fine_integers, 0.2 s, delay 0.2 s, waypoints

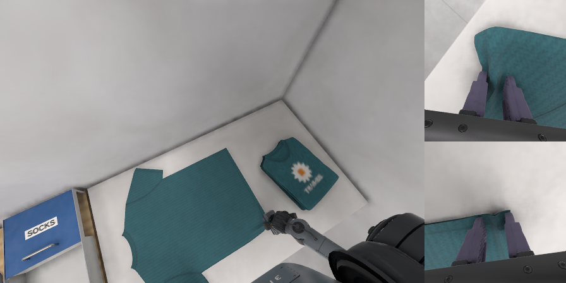R 85 -279 14, 1 0 -100, -100 0 -1, 29. L -17 193 15, 0 0 -100, 85 53 0, 26. Base. Head -27 65. Camera 213 -28 1008, 37 -19 -91, -46 -89 0
8468,-27922,1446,-22217,22186,-89,2949,-1676,19307,1450,-15180,-27495,-1,2565,0,0,0,-4788,11416

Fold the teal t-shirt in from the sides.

8655,-27945,1236,-22175,22266,-27,1306,-1383,19677,1248,-15183,-27499,-74,1773,-44,26,-1,-4788,11416
